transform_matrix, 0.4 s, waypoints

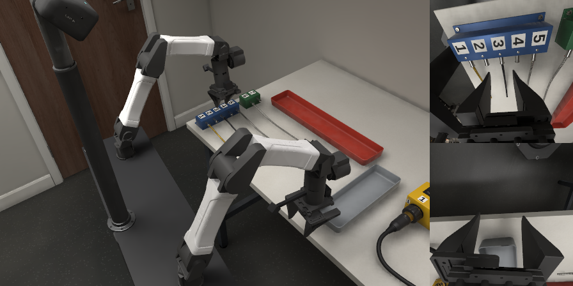R 398 -303 61, -2 0 -100, 2 100 0, 75. L 469 322 93, -1 -19 -98, 99 10 -2, 40. Camera -73 -933 1036, 28 71 -64, 89 -44 -10
right matrix: -1.000 0.024 -0.021 0.398 0.024 1.000 -0.001 -0.303 0.021 -0.002 -1.000 0.061; gripper: 0.075
left matrix: -0.101 0.995 -0.006 0.469 0.978 0.098 -0.186 0.322 -0.184 -0.025 -0.983 0.093; gripper: 0.040

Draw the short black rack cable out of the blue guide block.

left matrix: -0.118 0.993 0.013 0.471 0.973 0.118 -0.201 0.315 -0.201 -0.011 -0.980 0.074; gripper: 0.033
